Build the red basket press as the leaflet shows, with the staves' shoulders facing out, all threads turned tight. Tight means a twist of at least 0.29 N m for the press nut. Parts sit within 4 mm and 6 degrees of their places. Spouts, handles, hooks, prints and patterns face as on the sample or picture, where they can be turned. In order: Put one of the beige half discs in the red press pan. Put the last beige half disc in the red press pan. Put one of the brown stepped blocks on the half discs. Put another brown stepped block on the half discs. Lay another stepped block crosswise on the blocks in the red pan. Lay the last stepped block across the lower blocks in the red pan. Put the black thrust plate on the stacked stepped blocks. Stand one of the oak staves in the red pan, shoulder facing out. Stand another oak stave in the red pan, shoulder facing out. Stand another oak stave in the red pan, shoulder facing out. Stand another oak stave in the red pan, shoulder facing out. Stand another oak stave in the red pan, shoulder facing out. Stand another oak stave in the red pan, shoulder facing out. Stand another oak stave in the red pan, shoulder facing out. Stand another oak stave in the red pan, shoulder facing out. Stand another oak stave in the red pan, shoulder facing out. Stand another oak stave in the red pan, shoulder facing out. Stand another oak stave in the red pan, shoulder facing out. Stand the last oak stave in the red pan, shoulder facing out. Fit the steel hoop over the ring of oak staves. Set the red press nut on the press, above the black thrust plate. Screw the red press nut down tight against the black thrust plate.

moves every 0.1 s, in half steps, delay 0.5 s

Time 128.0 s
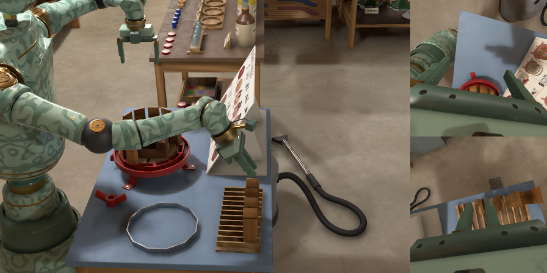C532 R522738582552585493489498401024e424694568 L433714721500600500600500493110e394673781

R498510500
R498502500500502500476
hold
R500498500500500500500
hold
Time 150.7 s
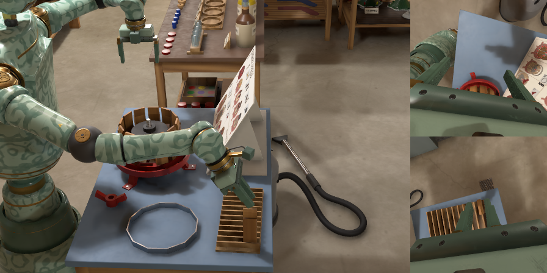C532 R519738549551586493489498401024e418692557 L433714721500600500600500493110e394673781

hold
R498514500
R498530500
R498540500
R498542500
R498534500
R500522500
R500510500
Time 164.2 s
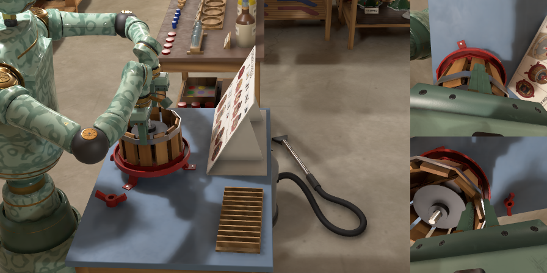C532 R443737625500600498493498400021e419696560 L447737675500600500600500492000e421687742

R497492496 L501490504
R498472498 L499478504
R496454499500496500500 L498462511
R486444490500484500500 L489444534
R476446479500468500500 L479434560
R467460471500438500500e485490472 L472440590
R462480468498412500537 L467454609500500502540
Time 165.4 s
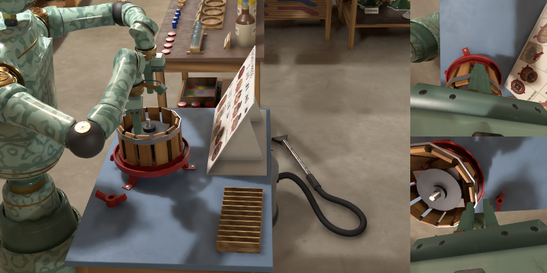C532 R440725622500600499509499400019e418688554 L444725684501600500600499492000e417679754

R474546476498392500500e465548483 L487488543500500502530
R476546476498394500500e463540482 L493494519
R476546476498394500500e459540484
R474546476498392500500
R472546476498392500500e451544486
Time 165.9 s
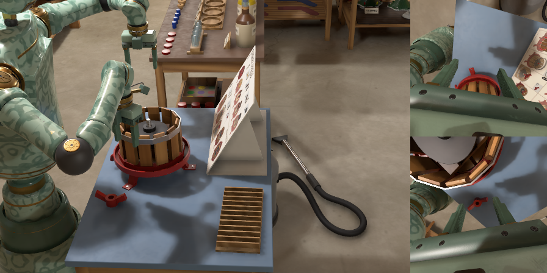C532 R431732614500600499589499455056e410697548 L435715715501600499600499492080e399674777

R474546478498394500500e449542488
R476546478498398500500e447540488
R474552476500418500500e441536487
R476556478500440500500e438538490
R483550484500466500500
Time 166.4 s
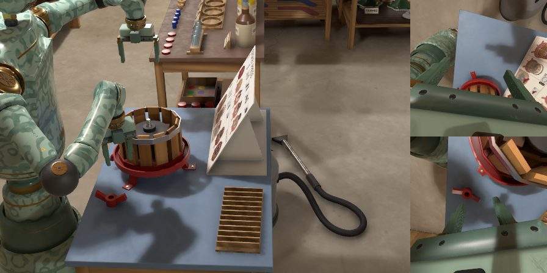C532 R425744608500600499588501548056e400710544 L433714721500600499600500492110e394673781

R491540493
R498524498
hold
hold
hold
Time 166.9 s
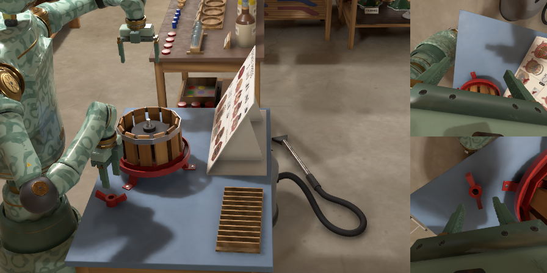C532 R418757602500600499528501596056e385720541 L433714721500600499600500492110e394673781

R496518501
R496536501
R496550501
R498550502500500498500e465536520
R498540500e470530517
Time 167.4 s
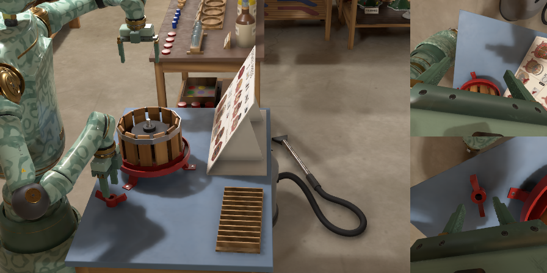C532 R417763601500600499522501598056e380724541 L433714721500600499600500492110e394673781

R498526500
R500512500
R500504502500500500460
R500500500500500500460
R500498500500500500460
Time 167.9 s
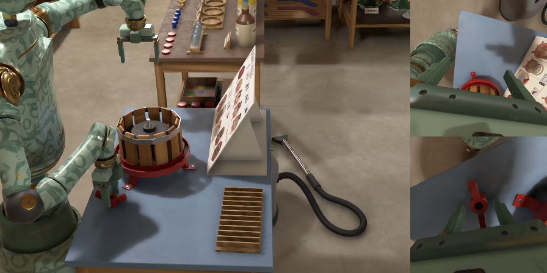C532 R416773601500600498522502598056e375729544 L433714721500600499600500492110e394673781

R500498500500500500490
R500496500500500500490
R498478500500500500490
R500452502500496500500
R504418510500476500500
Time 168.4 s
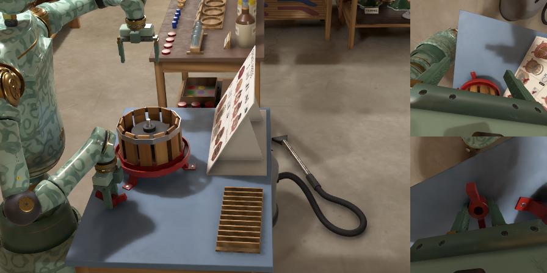C532 R416776601500600498522502598035e372732546 L433714721500600499600500492110e394673781

R506392515500454500500
R509378519500428500500
R509378521498412502500e596408491
R515384530498404502500e600394502
R525390545500402502500e598392519
R536406563500400502500e596406543
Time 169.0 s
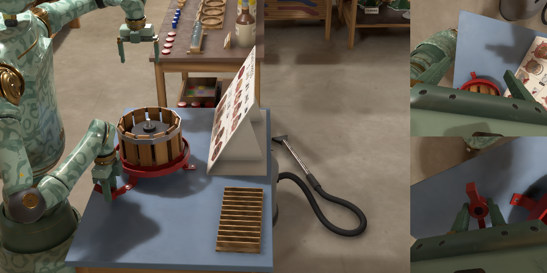C532 R417767602500600498516502599035e378727543 L433714721500600499600500492110e394673781

R545424580500400502500e591420564
R553446593500402500500e582444582
R558464598502404500500e570466592
R563478601502406500500e559484600
R561484600502414500500e545500604
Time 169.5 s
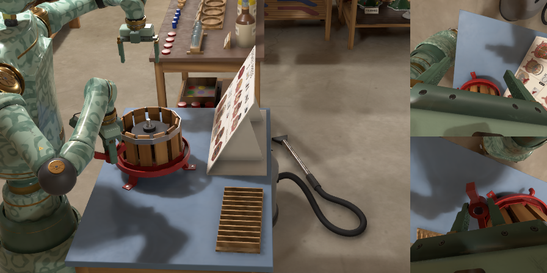C532 R421737609501600498444502583035e403703543 L433714721500600500600500492110e394673781

R552490587502438500500
R540498571502466498500
R525510543502486498500
R511518520
R505516505
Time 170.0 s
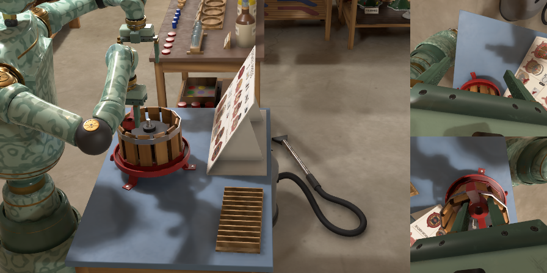C532 R435725632500600498401500511035e423690564 L433714721500600500600500492110e394673781

R500506500
hold
hold
R500506500
R500514502
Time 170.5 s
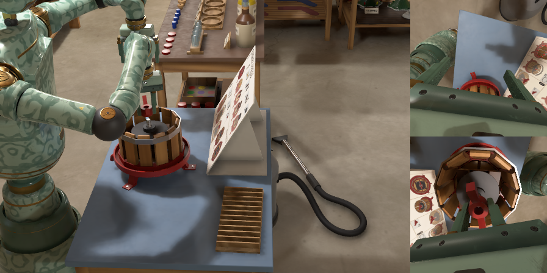C532 R444725647500600499402500479035e428693581 L433714721500600499600500492110e394673781

R500518502
R500518500
R498514500
R498510500
R498506500
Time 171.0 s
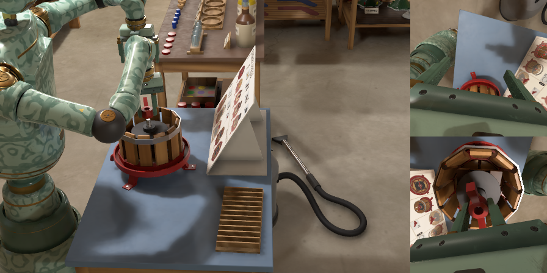C532 R445727647500600499402500480035e427695581 L433714721500600499600500492110e394673781

hold
hold
R500500500502530500500
R500500500502562500500
R500500500502588500500
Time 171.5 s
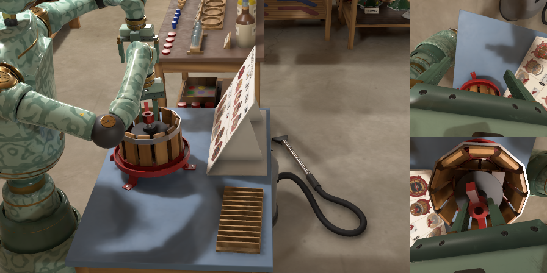C532 R445732647500600499402500480035e426699582 L433714721500600499600500492110e394673781

R500500500500600500500e507474491
R500500500500606500500
R500500502500606500500
R500500502500608500500
R500500500500608500500
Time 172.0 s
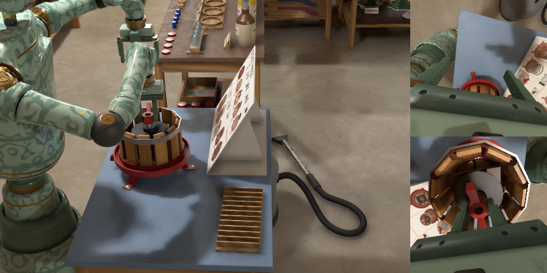C532 R445732647500600499400500508035e426697581 L433714721500600499600500492110e394673781

R500500500500608500500
R500500500500608500500e502474498
R500500502500608500500
R498500502500606500500
R498500502500608500500
